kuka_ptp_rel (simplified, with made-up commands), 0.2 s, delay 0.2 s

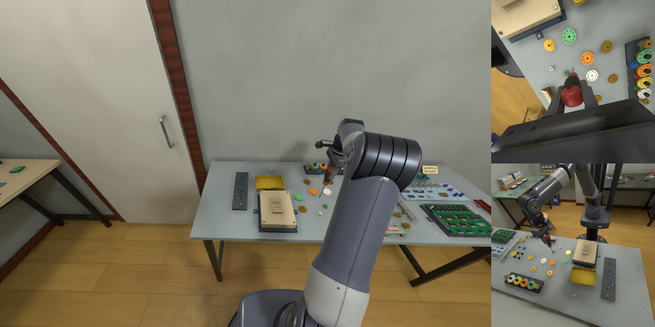R joints 23 43 58 0 79 -110, 567 -217 997, 0 0 -100, 100 -5 0, 31. Torso joints 469. Base. Camera 27 154 1505, 77 1 -64, 2 -100 0

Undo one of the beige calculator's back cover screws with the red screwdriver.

PTP_REL {A1 -0.82, A2 -0.86, A3 -1.28, A4 -0.04, A5 2.03, A6 22.25}
GRIP(21.8)
